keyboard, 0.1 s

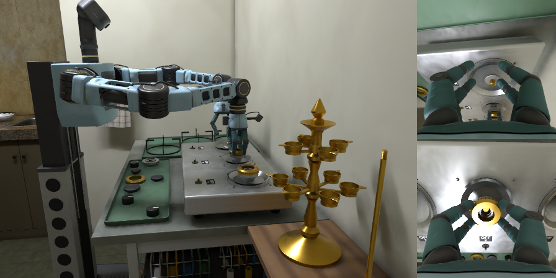R 99 316 1069, 0 100 0, 12 0 -99, 40, tips 19 -29 130, 19 27 130, -19 28 131, -19 -29 130. L 61 309 1322, 0 98 -20, 100 0 1, 40, tips 19 28 131, 19 -28 131, -19 -28 131, -19 28 131. Base. Camera 1302, 0 25 97, 100 2 0

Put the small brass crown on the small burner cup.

R> f1 x15
